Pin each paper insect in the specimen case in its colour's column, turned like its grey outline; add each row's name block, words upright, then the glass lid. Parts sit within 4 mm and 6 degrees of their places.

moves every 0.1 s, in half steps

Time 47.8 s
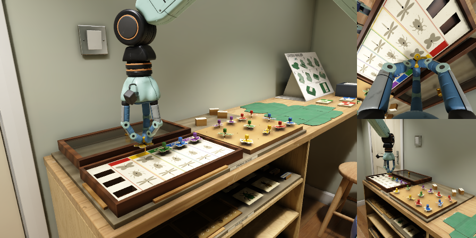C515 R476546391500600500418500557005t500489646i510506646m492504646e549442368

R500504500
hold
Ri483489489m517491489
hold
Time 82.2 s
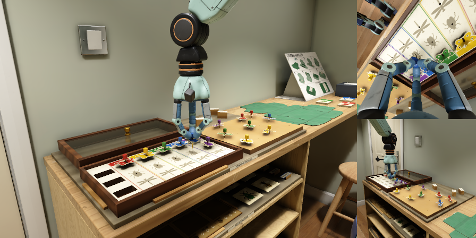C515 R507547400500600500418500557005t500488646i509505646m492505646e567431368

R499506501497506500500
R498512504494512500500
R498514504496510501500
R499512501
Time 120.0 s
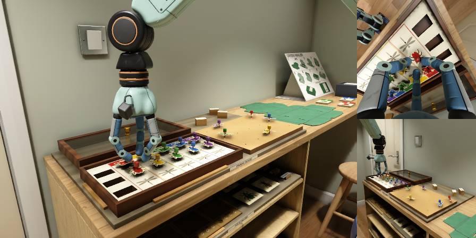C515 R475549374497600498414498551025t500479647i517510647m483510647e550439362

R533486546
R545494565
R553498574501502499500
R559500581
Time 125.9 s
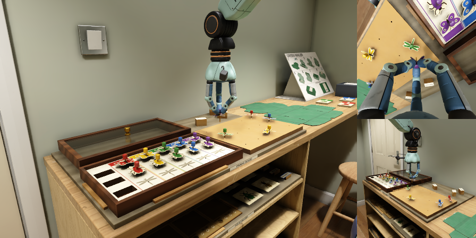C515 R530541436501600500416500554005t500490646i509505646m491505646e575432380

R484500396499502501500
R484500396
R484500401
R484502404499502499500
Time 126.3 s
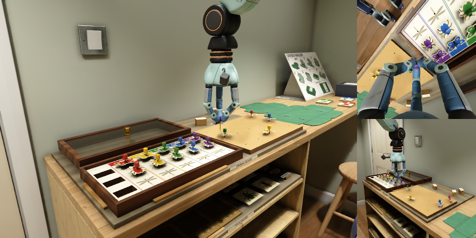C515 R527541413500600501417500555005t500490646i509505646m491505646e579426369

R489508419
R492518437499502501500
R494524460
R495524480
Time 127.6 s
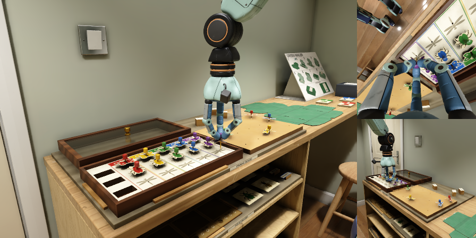C515 R525549400499600503418498557005t500490646i509505646m491505646e578425365

R500512500503500500500
R501510499
R501508499
R500504500
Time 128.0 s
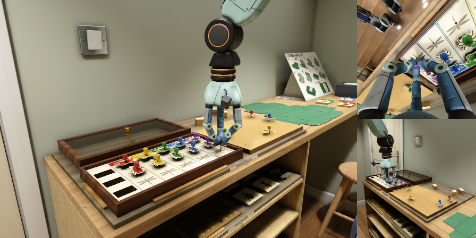C515 R525551400499600504418497557005t500490646i509505646m491505646e577426365

hold
hold
R500500500
R500502500
R500506500501500501500
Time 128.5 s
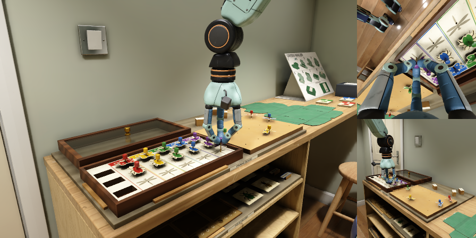C515 R525552400499600504418497557005t500490646i509505646m491505646e577426366

R499512501
R499512501
R499510501
R500506500
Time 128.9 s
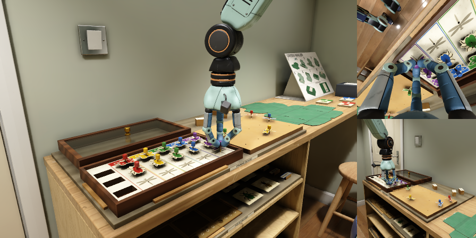C515 R525554400498600504418496557005t500490646i509505646m491505646e576427366

Rt500510495i486493492m515492491
Rt500503498i495497497m505497497
Rt500499500i501500500m499500500
Rt500497500i503501500m497502500
Rt500496500i504502500m497502500
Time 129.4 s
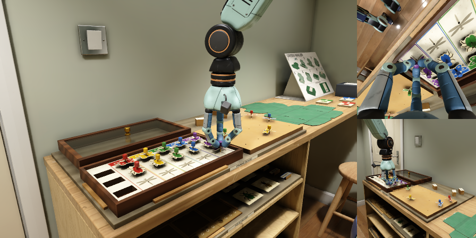C515 R525554400498600504418496557009t500488646i510506647m489506647e575427366

Ri503502500
Rm498501500
hold
Rm499501500
Rt500499500
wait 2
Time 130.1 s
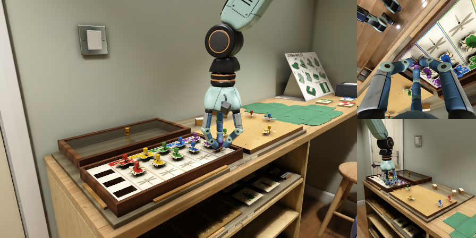C515 R525554400498600504418496557017t500484646i514508647m486508647e575427366

R500492500
R501482501t500496500i505503500m496502500
R505472506500502500500
R509468513500506500500i504502500
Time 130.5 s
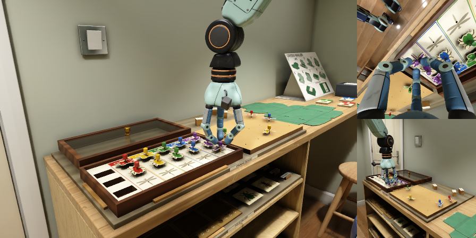C515 R525551401498600504418496557021t500481646i516509647m484509647e578426365

R524476530500512500500
R537488547500520500500t500499500
R549496564499528499500
R558500574499532499500
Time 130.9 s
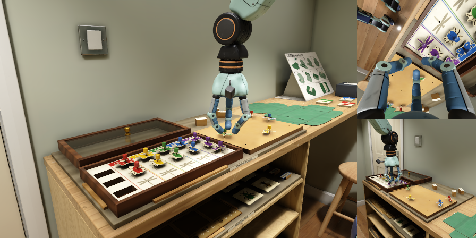C515 R533547410499600504427497568026t500479646i518510647m482510647e581425366

R565500581499536499500
R566500583500536500500
R565502581500536500500
R566502583499536499500
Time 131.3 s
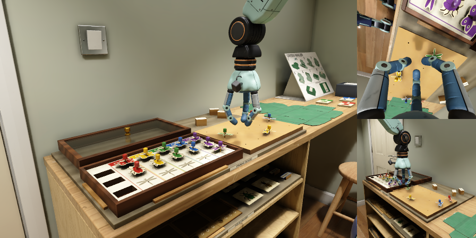C515 R546547426499600503445497584026t500479646i518510647m482510647e583426373

R565502581499536499500
R565502581501536499500
R565502584501536499500
R566502586499538499500
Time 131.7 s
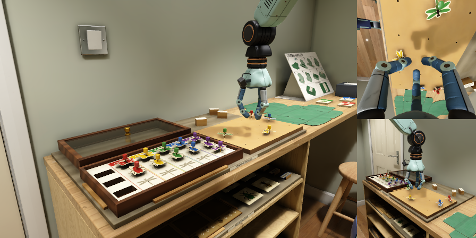C515 R562547447500600501473499596026t500479646i518510647m482510647e584430382

R565502584499538499500
R564502580500536500500
R561502577500534500500
R557502570500530500500
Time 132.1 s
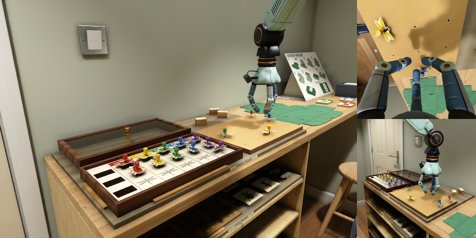C515 R576548465500600500501500600026t500479646i518510647m482510647e588436394

R544502555501524499500
R530500540501518499500
R516500521500510500500
R509500510
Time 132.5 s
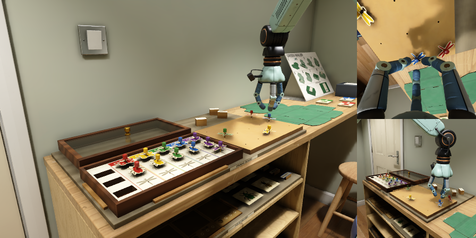C515 R583548474500600499514501599026t500479646i518510647m482510647e590440400

hold
hold
hold
R499508499
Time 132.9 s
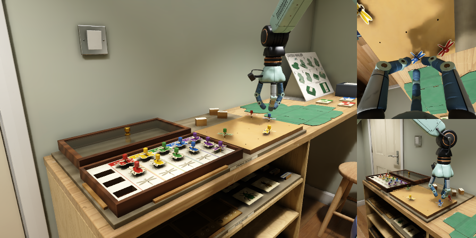C515 R584548474500600499515501599026t500479646i518510647m482510647e591441401

R499516496501500499500
R500522494
R500524494
R501522499
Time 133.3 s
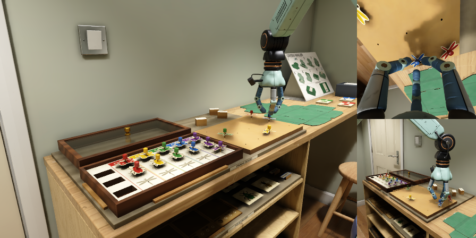C515 R584552474501600500515500599026t500479646i518510647m482510647e590441401

R500518500
R500510500
R500504500
hold
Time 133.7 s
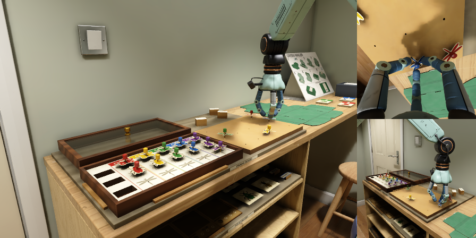C515 R584555474501600500515500599026t500479646i518510647m482510647e590442403

Rt500505500i495497500m505497500
hold
Rt500505500i495497500m505497500
Rt500505500i495497500m505497500
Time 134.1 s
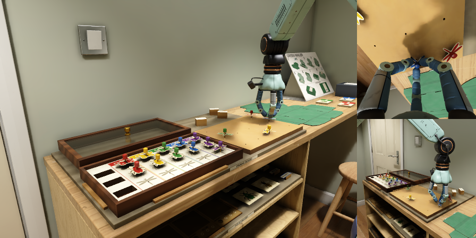C515 R584555474501600500515500599016t500484646i514508647m486508647e590442403

Rt500505500i495497500m505497500
Rt500505500i495497499m505497499
Rt500505500i494497499m506497499
Rt500503498i494497497m506497497
Rt500508495i487493492m513493492
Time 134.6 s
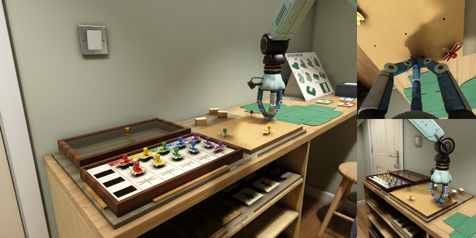C515 R584555474501600500515500599008t500488647i510506648m490506648e590442402

Rt500514491i481489486m519489486
hold
hold
Ri482490488
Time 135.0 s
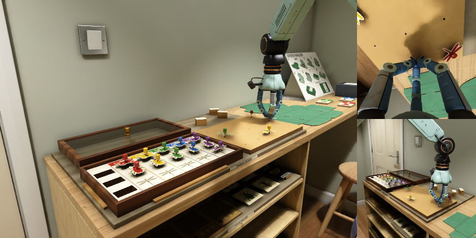C515 R584555474501600500515500599005t500489646i509505646m491505646e590442402

hold
hold
R500490500
R500480500
R499464499
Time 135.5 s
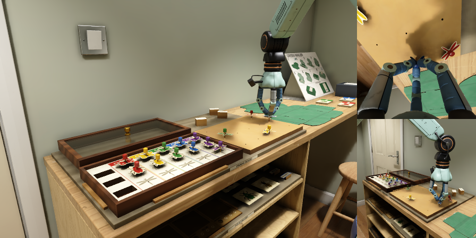C515 R584553474501600500515500599005t500489646i509505646m491505646e590442402

R495452494
R484452482500496500500
R471460467500488500500
R456474451500480500500
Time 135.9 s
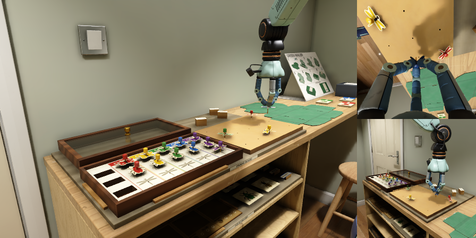C515 R580543470501600500511499599005t500489646i509505646m491505646e590436395

R443486433499474501500
R435494424499470501500
R432498421500468500500
R431500417500466500500
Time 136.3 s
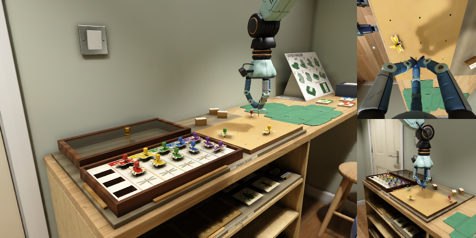C515 R565541452501600501486499599005t500489646i509505646m491505646e586430384

R431500417499466501500
R429500418499466501500
R431500420499466501500
R431500420497466500500
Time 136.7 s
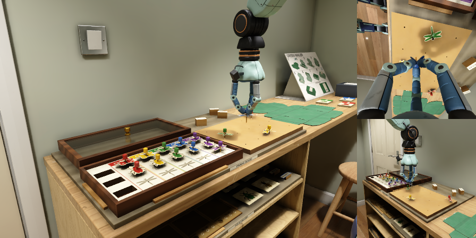C515 R549541433500600501461499592005t500489646i509505646m491505646e584426374

R431500420497466500500
R431500420499466501500
R429500418499468501500
R431500420499468501500
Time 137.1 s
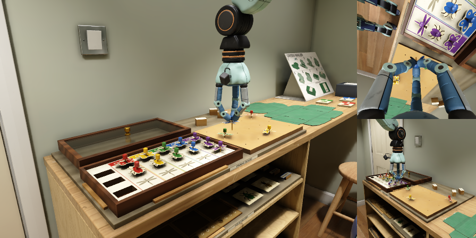C515 R534541415501600501439500579005t500489646i509505646m491505646e582425367

R431500420499466501500
R429502418499466501500
R433502423499468501500
R441510434499474501500
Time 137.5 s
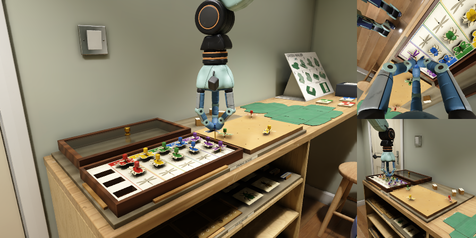C515 R519542398500600501421500562005t500489646i509505646m491505646e579425364

R455518449499480501500
R471524467499488501500
R484526482499494501500
R493520493
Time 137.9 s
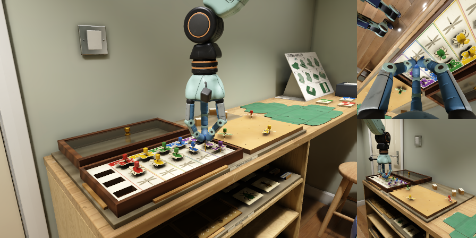C515 R514546391500600501417500555005t500489646i509505646m491505646e574427364

R499510499
R500504500500500500500
hold
hold
hold
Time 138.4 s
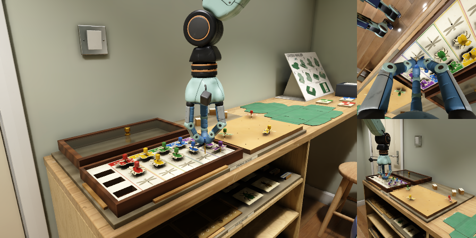C515 R514548391500600500416500555005t500489646i509505646m491505646e573427364

R503506500504502504500
R504510499508502506500
R503512497507502505500
R501512499
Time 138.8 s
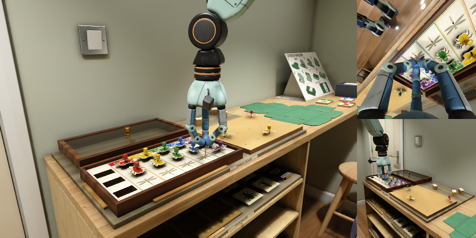C515 R514549391497600504417495556005t500489646i509505646m491505646e574427363

R500510500
R500508500
hold
hold
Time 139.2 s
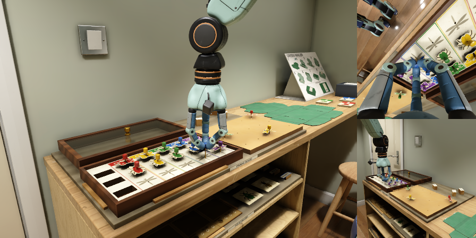C515 R514551391497600504417495556005t500489646i509505646m491505646e573427364

hold
R500506500
R499512501501500501500
R500514503
R500510500
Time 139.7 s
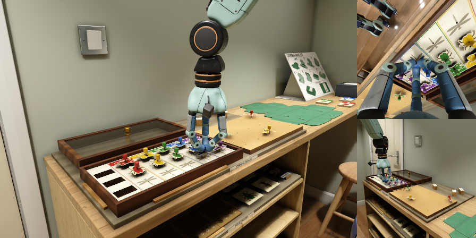C515 R514553391496600505417494556005t500489646i509505646m491505646e572428364

R500506500
Rt500510495i486492492m514492492
Rt500504498i495497497m505497497
Rt500499500i501500500m499501500
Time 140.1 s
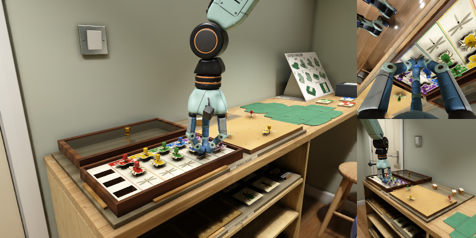C515 R514554391496600505417494556006t500489646i510505647m491505647e571428365

Rt500497500i503502500m497502500
Rt500496500
hold
Rt500499500i502501500m498501500
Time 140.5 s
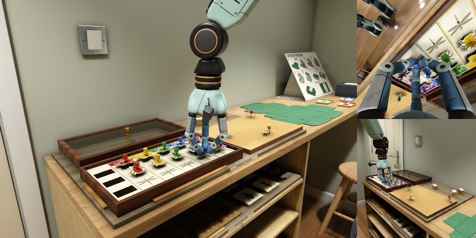C515 R514554391496600505417494556014t500484646i513507647m487507647e571428365

Ri502501500m498501500
Rt500499500m498501500
Ri501501500m499501500
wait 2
R500492500
R500484500t500495501i504502500m496503500
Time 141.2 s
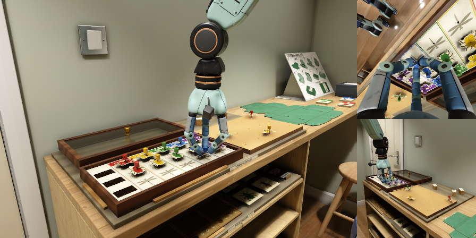C515 R514553391496600505417494556017t500483646i514508647m486508647e572428364

R503474503500502500500
R505470512500506500500
R514476528500518500500t500499500
R520486544499532499500i501501500
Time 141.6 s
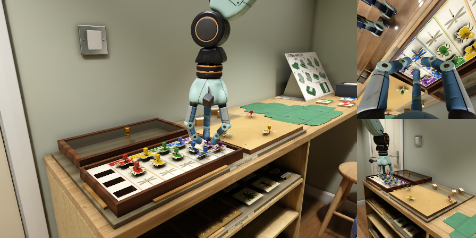C515 R516548394496600505421494561026t500479647i518510647m482511647e575426363

R525494555496544498500
R529500562497552500500
R533502567499554499500
R533502567499556499500
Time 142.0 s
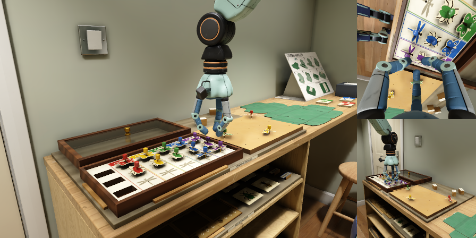C515 R521547406498600504445496583026t500479647i518511647m482511647e576427367

R534502568499556499500
R534502568497556500500
R533502567497554500500
R530502564499552499500
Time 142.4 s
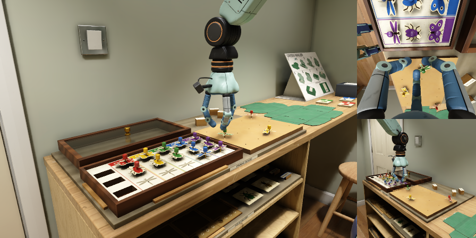C515 R529547421500600501485499599026t500479647i518511647m482511647e576429374

R524502551499540499500
R519502536500530500500
R510500520500518500500
R504500510500508500500
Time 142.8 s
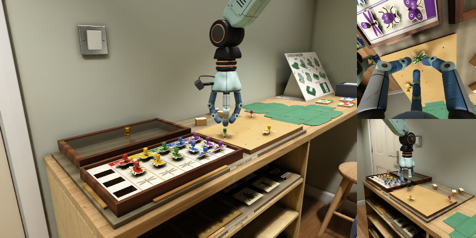C515 R534548431500600500514500599026t500479647i518511647m482511647e576431378

hold
hold
hold
R501508499
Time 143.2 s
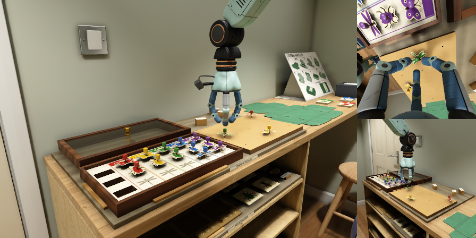C515 R534548432500600500514500599026t500479647i518511647m482511647e576431378

R501516499
R500524500
R500526500
R500522500
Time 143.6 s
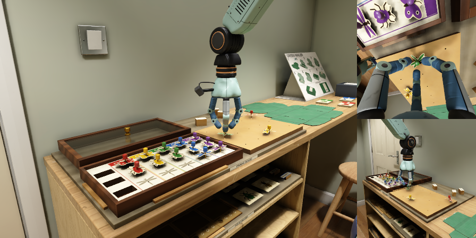C515 R534553431500600500514500599026t500479647i518511647m482511647e574432380

R500518500
R500510500
hold
hold
Rt500505500i496497500m504497500
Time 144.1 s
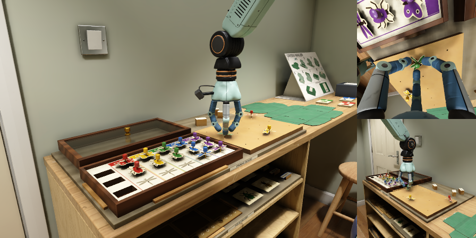C515 R534555431500600500514500599026t500479647i518511647m482511647e573433381

hold
Rt500506500i496497500m504497500
Rt500506500i495498500m505497500
Rt500505500i495498500m505497500
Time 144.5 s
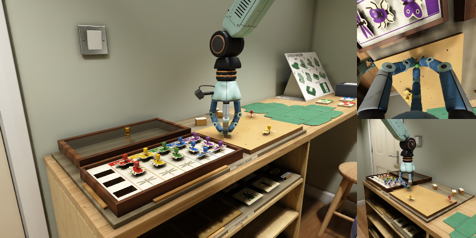C515 R534555431500600500514500599013t500487647i513507647m487507647e573433381

Rt500506500i495498500m505497500
Rt500506500i495497500m505497500
Rt500503499i496497498m504498498
Rt500508495i489493493m512493493
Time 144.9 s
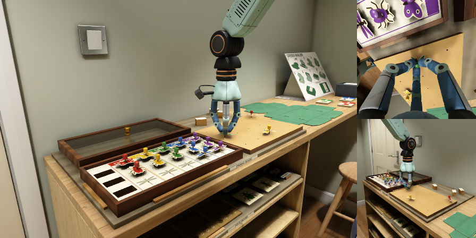C515 R534555431500600500514500599007t500490648i511506648m490506648e573433381

Rt500513491i482489487m518490487
Rt500515491i481489487m519489487
Rm519490487
Rt500514492i482490488
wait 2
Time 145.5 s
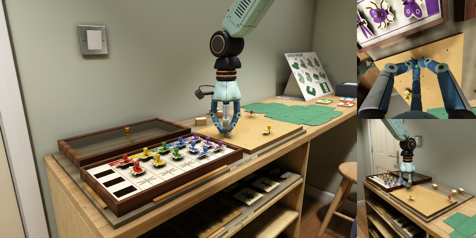C515 R534555431500600500514500599005t500491646i510506646m491505646e573433381

R500492500
R499480499
R499464499
R497454494
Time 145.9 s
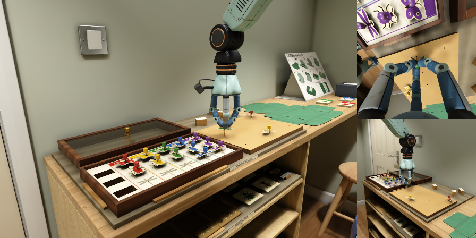C515 R534549431500600500514500599005t500491646i510506646m491505646e575432379

R491454484500492500500
R482458473500484500500
R474472462500476500500
R470486454500470500500
